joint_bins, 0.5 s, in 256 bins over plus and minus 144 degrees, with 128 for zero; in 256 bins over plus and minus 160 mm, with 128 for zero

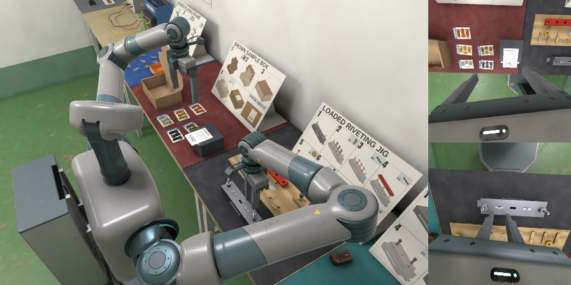R joints 103 23 -97 125 -81 83 -73, 442 -47 894, 0 -3 -100, 11 99 -3, 32. L joints 119 71 -84 118 116 -115 63, 424 411 1092, 0 0 -100, 16 -99 0, 128. Torso joints 596. Base. Camera 28 -600 1804, 33 66 -68, 87 -49 -4

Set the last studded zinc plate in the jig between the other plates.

131 114 119 108 133 135 158 65 128 128 128 128 128 128 128 255 127 128 128 128
